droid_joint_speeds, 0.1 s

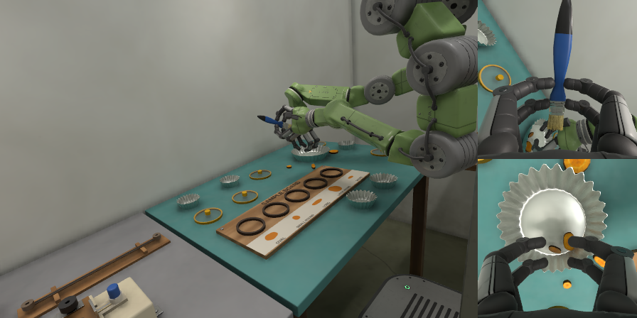R joints -19 8 52 39 129 129 -16, 541 -58 43, -2 -10 -99, -98 21 0, 30, tips 18 -23 131, 18 23 131, -18 23 131, -18 -23 131. L joints -17 -38 23 122 138 36 -4, 511 136 206, 99 -2 -17, 14 -43 89, 10, tips 18 15 130, 18 -11 130, -18 -18 130, -18 19 130. Torso joints 692. Base. Camera -169 890 413, 75 -59 -30, -65 -74 -15

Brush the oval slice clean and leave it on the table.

[0.00, 0.00, 0.00, 0.00, 0.00, 0.00, 0.00, 0.82, 0.000, 0.059, 0.000, 0.000, -0.051, 0.001, 0.000, -0.056, 0.001, 0.000, 0.051, 0.001, 0.00, 0.00, 0.00, 0.00, 0.00, 0.00, 0.00, 1.00, 0.000, 0.000, 0.000, 0.000, 0.000, 0.000, 0.000, 0.000, 0.000, 0.000, 0.000, 0.000, 0.000, 0.000, 0.000, 0.00]
